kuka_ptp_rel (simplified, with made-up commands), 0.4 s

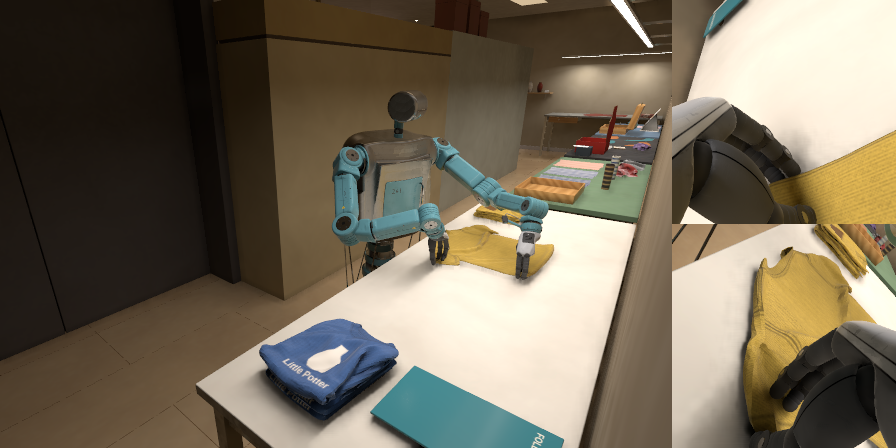R joints 54 29 -46 99 83 -87 -56, 443 -83 816, -1 3 -100, -30 95 3, 30, tips 15 23 125, 21 68 125, 4 67 125. L joints 71 7 -40 49 57 -67 -34, 669 70 816, 0 0 -100, -57 82 0, 26, tips 14 -25 125, 21 -65 126, 4 -67 125. Torso joints 230. Base. Camera 1350 -1041 1413, -81 48 -34, 51 86 -1

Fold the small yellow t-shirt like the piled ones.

R: PTP_REL {A1 -0.01, A2 -0.36, A3 -0.20, A4 -0.05, A5 -0.28, A6 0.14, A7 0.24}
R: GRIP(16.3)
R: SET_thumb({thumb_x -0.1, thumb_y 3.2, thumb_z 0.4})
R: SET_index({index_x 0.0, index_y -4.1, index_z 0.3})
R: SET_middle({middle_x 0.0, middle_y -6.6, middle_z 0.1})
L: PTP_REL {A1 -0.25, A2 0.36, A3 0.09, A4 0.38, A5 0.09, A6 -0.09, A7 -0.10}
L: GRIP(10.4)
L: SET_thumb({thumb_x 0.0, thumb_y -4.6, thumb_z 0.2})
L: SET_index({index_x 0.0, index_y 9.1, index_z 0.2})
L: SET_middle({middle_x 0.0, middle_y 7.0, middle_z 0.1})
